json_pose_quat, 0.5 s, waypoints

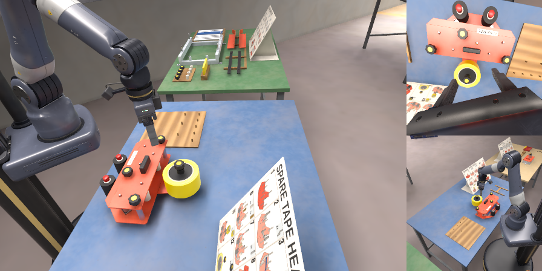R 299 -344 222, 1 0 -100, 26 97 1, 80. Base. Camera 159 -918 625, 38 70 -61, 84 -53 -9
{"arm": {"position": [0.299, -0.344, 0.222], "rotation": [0.004, 0.130, 0.991, 0.002], "gripper": 0.080}, "base": [0.000, 0.000, 0.000]}

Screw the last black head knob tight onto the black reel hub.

{"done": true}
